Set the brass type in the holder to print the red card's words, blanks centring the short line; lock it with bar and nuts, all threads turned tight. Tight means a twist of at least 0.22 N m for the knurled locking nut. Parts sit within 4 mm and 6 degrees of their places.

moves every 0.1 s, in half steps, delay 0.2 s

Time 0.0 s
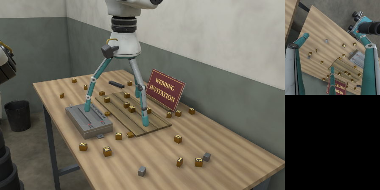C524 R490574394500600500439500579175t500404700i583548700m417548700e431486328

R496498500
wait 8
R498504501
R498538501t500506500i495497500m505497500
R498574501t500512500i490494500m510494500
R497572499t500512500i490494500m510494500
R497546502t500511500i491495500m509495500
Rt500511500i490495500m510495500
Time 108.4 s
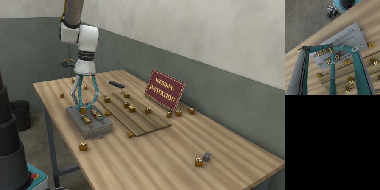C524 R441614471488599491548514587016t500482699i506504697m485510700e455461434

hold
hold
R494504499502498499500
R494512499503498498500
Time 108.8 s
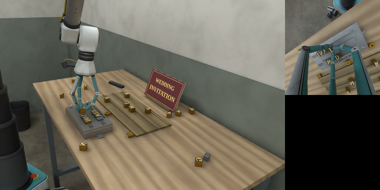C524 R440614471487599490548515587016t500482700i506503697m485510700e455462434

R494518499i499500499
R494518499
R497514499
R498510501
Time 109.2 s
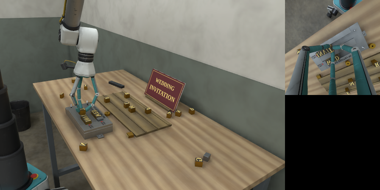C524 R440616471488599491547513587016t500482700i506503697m485510700e455463434

R501506502
R502504503
R501502502501500497500
R498504501501500494500
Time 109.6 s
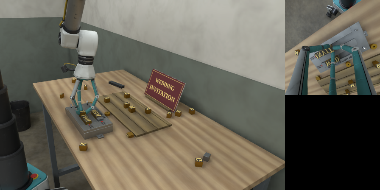C524 R440618471488599492547513587016t500482700i506503697m485510700e456466433

R495506496508500486500i498499499m509489496
R490510492512498478500
R489508490514498477500i499500500m509489496
R490508492513498483500
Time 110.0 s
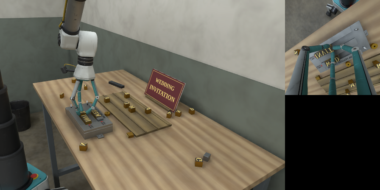C524 R441619471490599493548511587016t500481700i506503696m485509700e456467432

R494504494508500490500
hold
hold
hold
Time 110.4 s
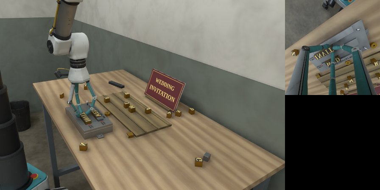C524 R440620471501600499547500588016t500482700i506504697m485510700e453469428

hold
R497502499t500507498m507491497
Rt500502499i500499500m502497499
Rt500499500i501500500m499500500
R497500499t500498500i501501500m499500500
Rt500498500i502501500m498501500
R499496498t500497500i503502500m497501500
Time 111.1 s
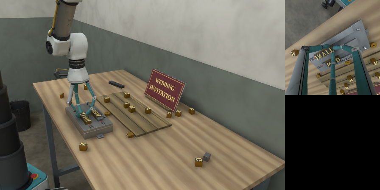C524 R440620471501600500548499588018t500482699i507504697m484511700e453469428

R499490498t500495500i506504500m495502500
R500482500t500495500i509505501m495501500
R513470506t500499500i508504502m499499500
R534464509502498499500i506503502
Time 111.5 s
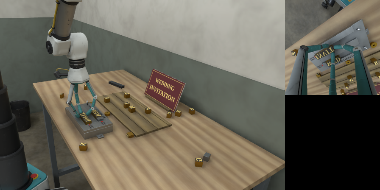C524 R440620470501600500548500588027t500477699i511507697m481513700e453468428

R572466513502492499500t500502500
R605472516503484498500
R638480519503476498500
R658486521505470497500
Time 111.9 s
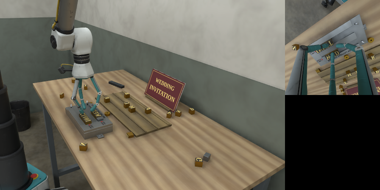C524 R447615471502600500546499589032t500477699i519511699m480512700e452462429

R667492524505468497500
R670494525505468497500
R665496528505470497500
R659496530506470494500
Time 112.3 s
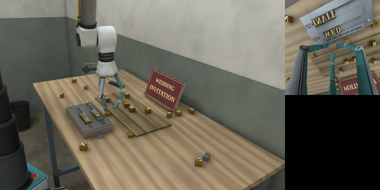C524 R472613474502600503531497595032t500478699i519511699m481512700e455455440

R657496535506470494500
R659498538506468494500
R659498548506466494500e532568622
R653498562507466496500e530582566
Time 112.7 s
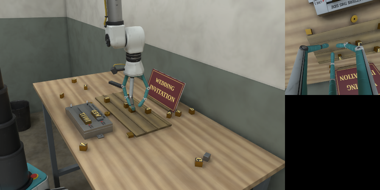C524 R499613479504600506515494599032t500478699i519511699m481512700e462452468

R637508560507468496500e529590520
R618522548504472495500e530602507
R585536534502480496500e526600493
R551542524502486496500e522588467
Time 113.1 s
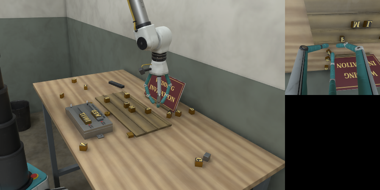C524 R523614489504599510497490599032t500478699i519511699m481512700e467463485

R525540513503492498500e517578425
R511526502502496496500e511558420
hold
hold
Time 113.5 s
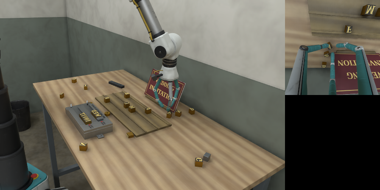C524 R532621493504599511488489599032t500478699i519511699m481512700e470475482

hold
hold
hold
R488500500492502484500
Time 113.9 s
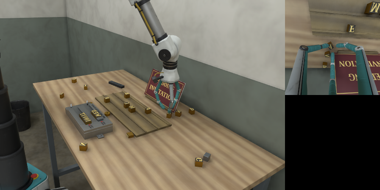C524 R534622493505599511488489599032t500478699i519511699m481512700e471478475

R485504502487502468500
R484510505487502468500
R488514503
R493520500
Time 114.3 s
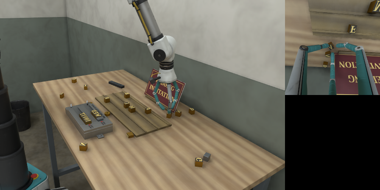C524 R533623493514599507488494599032t500478699i519511699m481512700e470476475

R497526499498500497500
R497522499
R497514499t500502500i499499500m502498500
R496506500t500508500i494496500m507495500
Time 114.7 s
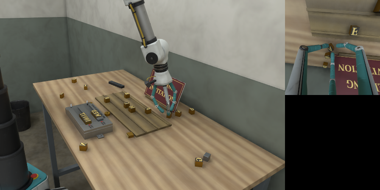C524 R533627493521598505488498599032t500478699i519511699m481512700e470476475

Rt500512500i491495500m510494500
Rt500501500i495497501m501499500
Rt500502498i499499499m506495497
Rt500505497i496498497m510491495
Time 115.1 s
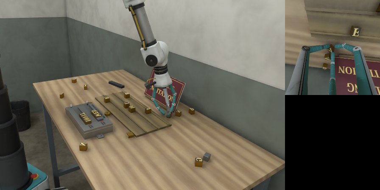C524 R533628493521598504488498599021t500483700i512507699m484511701e471478476

R497494499m510492496
R499472498t500509498i495497498m510492496
R499446498500502500500m509491497
R497412499499508503500m507490497
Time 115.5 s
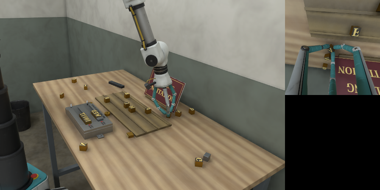C524 R533628493521598504488498599018t500482699i508505697m486511699e471478476

R483390496498514504500i499500500m506488497
R440402481496522505500
R393430466494526506500
R352462457494528506500
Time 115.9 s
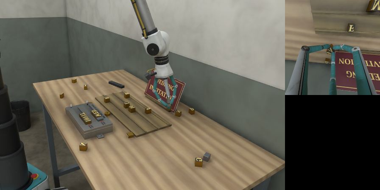C524 R532616492520598503493498600016t500482699i507504696m486511699e469469477

R334482459494530506500
R327492466494530506500
R324496469493530507500
R322496473493530507500
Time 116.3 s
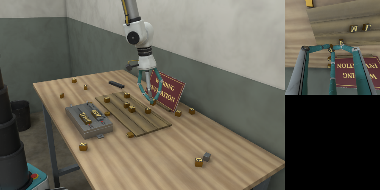C524 R510610486517598498508501600016t500482699i507504696m486511700e464454477

R323496475493530507500
R321496476493530504500
R322498478493528504500
R323500479493528504500m506488497e507516477
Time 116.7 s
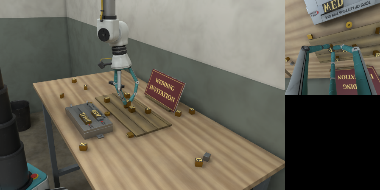C524 R483610481513599492525505597016t500482699i507504696m486511700e461448475

R329500481493528504500
R348504485493526504500e517536494
R371506487492522503500e520534558
R400514488495516503500e519540590
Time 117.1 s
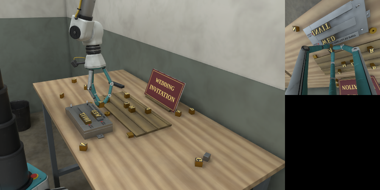C524 R455610478510599486539509592017t500482699i506504696m484510700e461449471

R425522491497512502500e520546587
R452522495e515542543
R473514496
R488506496
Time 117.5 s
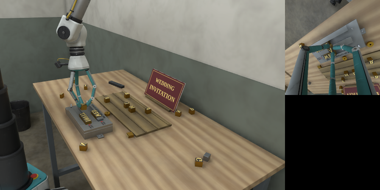C524 R439613476507598483547512587017t500482699i506504696m484510700e464455481

hold
hold
hold
R497502499499498503500
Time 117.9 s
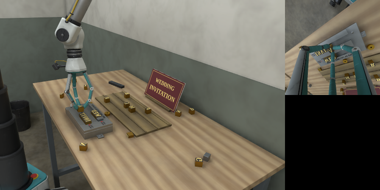C524 R437614475507598483548512587017t500482699i506504696m484510700e465458483

R497508499500494504500
R497514499
R497516499
R497514499
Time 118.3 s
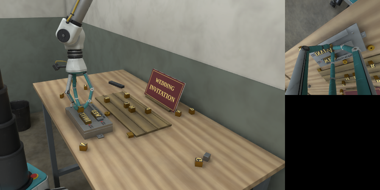C524 R437615475505598483546513588017t500482699i506504696m484510700e466459483

R498512501
R499506503
R502504503
R501502502
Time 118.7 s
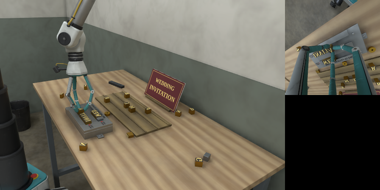C524 R437618475505598483545513588017t500482699i506504696m484510700e467462482

R497504499502500496500
R492508495506500487500
R490510492512500478500
R489510490514500477500
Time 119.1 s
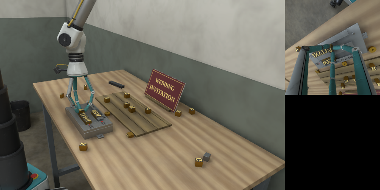C524 R438619476506598483546512588017t500482699i506504696m484510700e467463482

R491508489513500480500
hold
hold
Rt500507498m508488496
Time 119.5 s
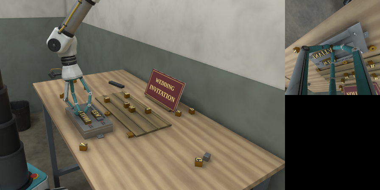C524 R437620475517598490546501589017t500482699i506504696m484510700e469470471

R497500499
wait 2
R497502499t500504499m504494498
Rt500500501m500500501
Rt500499500i501501500m499500500
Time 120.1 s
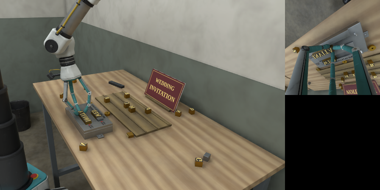C524 R437620475518598491546499589017t500482699i506504696m484510700e469472468

R497500499t500498500i502501500m499500500
R497498499t500497500i503502500m498500499
R497496499t500496500i503502500m497500499e499494503
R497490499t500495500m497501499e499484510
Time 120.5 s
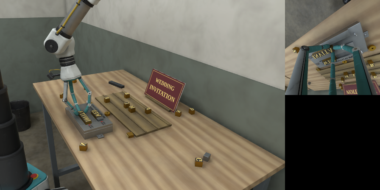C524 R437620475518598491546500589020t500481699i508505696m483512701e469472468

R497482499i503502501m498501500e498474530
R497470499t500500501i507503502m499500500e494460584
R497462499i507504502m501499500e487454641
R496456500i506503502e477454680
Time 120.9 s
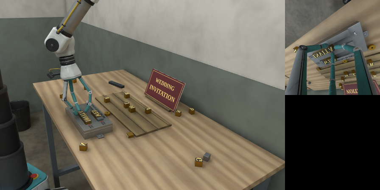C524 R437619474518598491546499589028t500476699i511507697m480513700e469471470

R497456502e465464681
R494468502i502501501e469478631
Re482488568
hold
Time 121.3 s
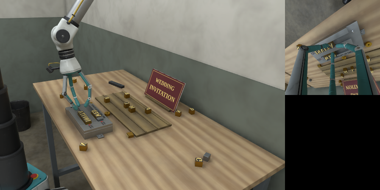C524 R438613475519598491546499589031t500478700i518511699m481512700e466464495

Ri501500500
R499498498
hold
B498500496
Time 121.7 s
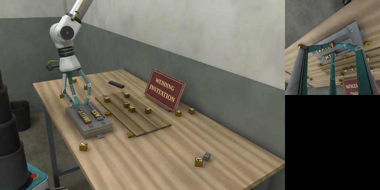C524 R437611475518598491546500589032t500478700i519511700m481512700e464463505

B492500485
B483500469
B475500453
B468499440
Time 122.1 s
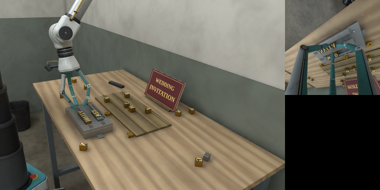C524 R436611471518598490549500587032t500478700i519511700m481512700e463463501

B464499431
B461500427
B461500427
B463500431
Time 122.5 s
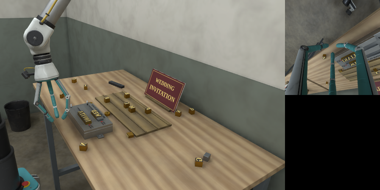C524 R421611441516598488563500578032t500478700i519511700m481512700e455463470

B468500439
B474500451
B483499466
B492499483
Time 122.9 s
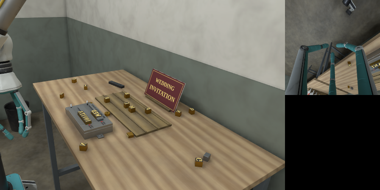C524 R400611413514598485577499564032t500478700i519511700m481512700e438463434

hold
hold
hold
hold
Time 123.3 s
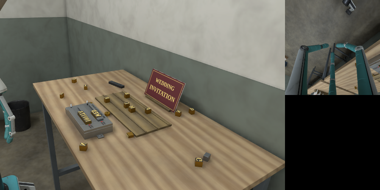C524 R394611407513598484579499561032t500478700i519511700m481512700e431463424

hold
hold
R503498501
R507496500500500496500
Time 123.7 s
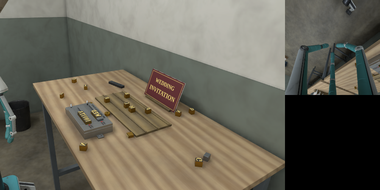C524 R395611407513598484579500561032t500478700i519511700m481512700e431463424

R519494500500500493500e492488477
R529492498500502488500e488484463
R543490497499502487500e482478452
R552486493498502482500e479476449
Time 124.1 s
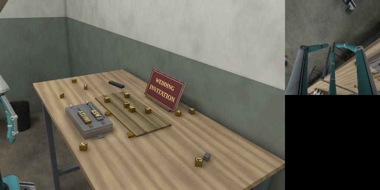C524 R397611407515598484579498561032t500478700i519511700m481512700e431462423

R561484492497504481500e475474442
R569480489498504478500e470472431
R574476486497506476500e464472421
R579474483496506474500e459474413
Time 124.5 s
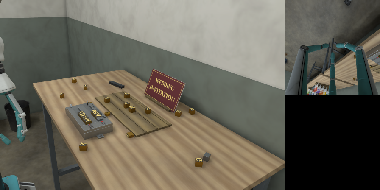C524 R408609406524595483580490559032t500478700i519511700m481512700e427457414

R579470478496508474500e452478410
R579470476494510475500e448484403
R577468472492510477500e443492399
R572470471491512478500e441502395
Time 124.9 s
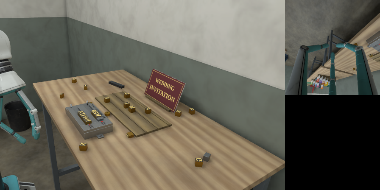C524 R420605403535592480580482557032t500478700i519511700m481512700e422454404

R564474471490512480500e440514394
R557478474490512485500e438526395
R547484477491512489500e438534395
R537490484494512494500e438548402
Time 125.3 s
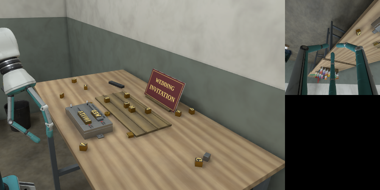C524 R432600398543586473581475553032t500478700i519511700m481512700e413453389

R529498493494510499500e441560407
R521506503496508505500e446572416
R516512518498506508500e453584426
R509518532500502514500e462588436
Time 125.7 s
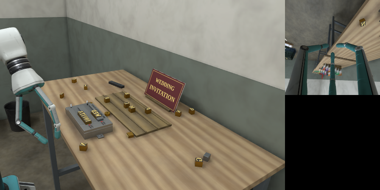C524 R439599395544584468584475548032t500478700i519511700m481512700e403459373

R505522549502498518500e471594447
R500524564505492523500e478600462
R497522580506488525500e489598471
R495520593510482527500e496598486
